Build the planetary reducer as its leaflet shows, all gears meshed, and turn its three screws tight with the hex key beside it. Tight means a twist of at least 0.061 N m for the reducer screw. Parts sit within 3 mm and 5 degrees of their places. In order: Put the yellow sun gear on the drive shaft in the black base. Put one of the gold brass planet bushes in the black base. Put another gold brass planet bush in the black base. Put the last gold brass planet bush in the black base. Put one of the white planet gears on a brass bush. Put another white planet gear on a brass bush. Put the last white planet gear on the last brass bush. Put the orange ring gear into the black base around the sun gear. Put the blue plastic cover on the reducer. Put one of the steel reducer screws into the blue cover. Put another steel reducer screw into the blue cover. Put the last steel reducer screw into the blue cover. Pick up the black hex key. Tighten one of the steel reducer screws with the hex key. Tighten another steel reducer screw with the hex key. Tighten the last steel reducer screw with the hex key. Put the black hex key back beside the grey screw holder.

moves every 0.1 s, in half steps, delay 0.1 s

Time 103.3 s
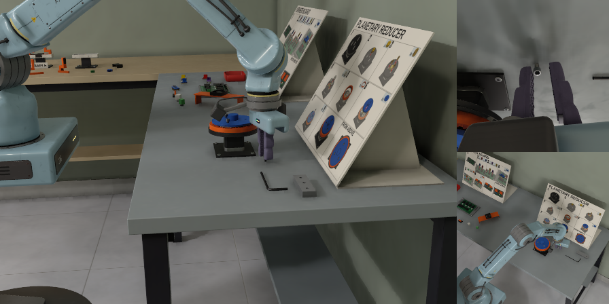C517 R516586518500600500533500406017e452485530

hold
hold
hold
hold
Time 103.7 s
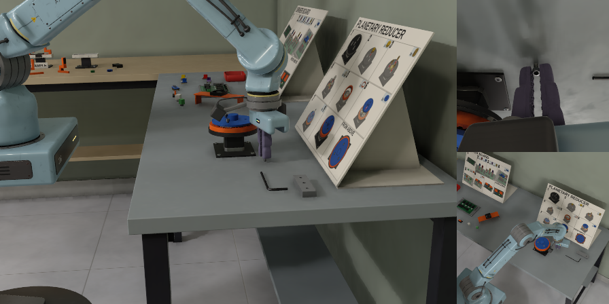C517 R516586518500600500533500406007e452485530

R499476502
R497450505
R492422521500490500500
R484412542500480500500
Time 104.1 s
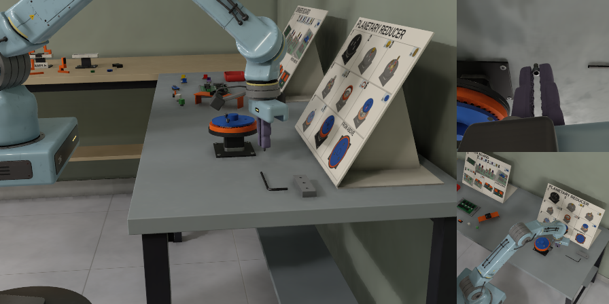C517 R515574522501600500538500407007e448479532

R469422570499474502500
R461450588499474502500
R468486576502478501500
R479510550502484501500
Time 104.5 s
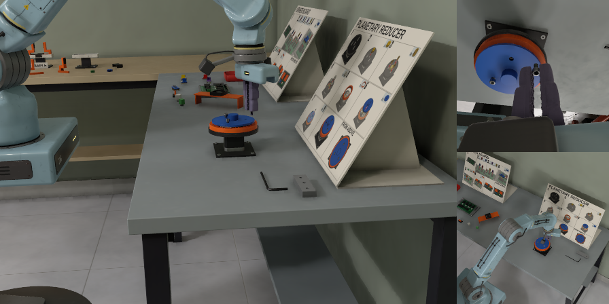C517 R508565537500600500552500415007e440468540

R491516523
hold
hold
hold
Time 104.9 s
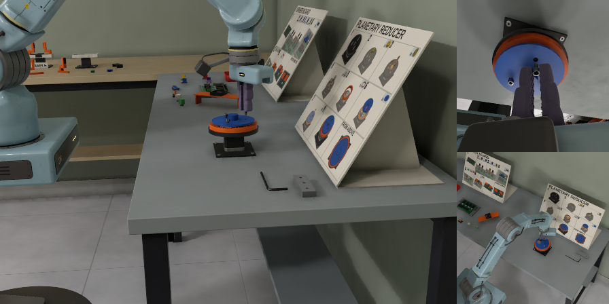C517 R507567539500600500555500416007e440468541

hold
R500504500
R500508500
R500510500
R499508502
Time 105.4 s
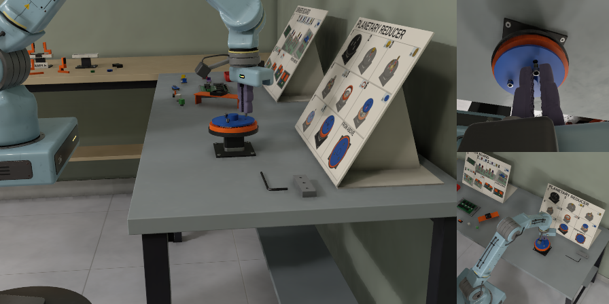C517 R507568539500600500555500416007e441469541

R499508502
R500510500
R501512498
R500510500
